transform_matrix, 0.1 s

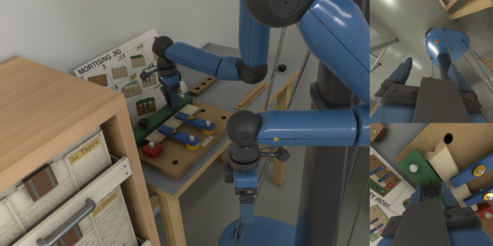R 373 -337 878, 0 0 -100, -49 87 0, 48. L 139 216 925, 0 0 -100, 0 -100 0, 94. Base. Camera 180 807 1596, 11 -81 -58, -99 -6 -11
right matrix: -0.869 -0.495 -0.001 0.373 -0.495 0.869 0.000 -0.337 0.001 0.001 -1.000 0.878; gripper: 0.048
left matrix: 1.000 0.000 0.000 0.139 0.000 -1.000 0.000 0.216 0.000 0.000 -1.000 0.925; gripper: 0.094
base: 0.000 0.000 0.000

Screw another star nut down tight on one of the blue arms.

right matrix: -0.869 -0.495 -0.001 0.373 -0.495 0.869 0.001 -0.337 0.001 0.001 -1.000 0.884
